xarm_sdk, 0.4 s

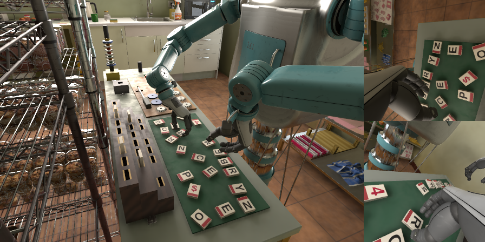R 362 -78 30, -1 2 -100, -46 89 2, 39, tips 15 20 125, 21 74 125, 4 74 126. L 345 175 148, 38 -60 -70, 76 -22 61, 35, tips 15 -22 125, 21 -72 126, 4 -71 125. Base. Camera 597 563 501, -30 -79 -53, -94 33 3
right.set_servo_cartesian([361.9, -78.0, 30.5, 178.9, -0.2, -152.5])
right.set_gripper_position(341)
right.move_thumb(14.7, 20.2, 124.8)
right.move_index(20.7, 73.6, 125.5)
right.move_middle(3.8, 73.8, 125.7)
left.set_servo_cartesian([345.4, 175.0, 148.5, 139.2, 21.8, 56.0])
left.set_gripper_position(308)
left.move_thumb(15.0, -21.8, 124.5)
left.move_index(21.0, -71.7, 125.9)
left.move_middle(4.1, -71.5, 125.5)
base.move(0.0, 0.0, 0.0)

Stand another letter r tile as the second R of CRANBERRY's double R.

right.set_servo_cartesian([362.0, -77.9, 16.5, 179.0, -0.1, -152.5])
right.set_gripper_position(340)
right.move_thumb(14.8, 20.3, 124.9)
right.move_index(20.7, 73.7, 125.5)
right.move_middle(3.8, 73.9, 125.7)
left.set_servo_cartesian([345.2, 174.6, 148.8, 139.1, 22.0, 56.0])
left.set_gripper_position(309)
left.move_thumb(15.2, -21.2, 124.6)
left.move_index(21.4, -72.0, 125.9)
left.move_middle(4.1, -70.9, 125.5)
base.move(-0.1, -0.1, 0.0)
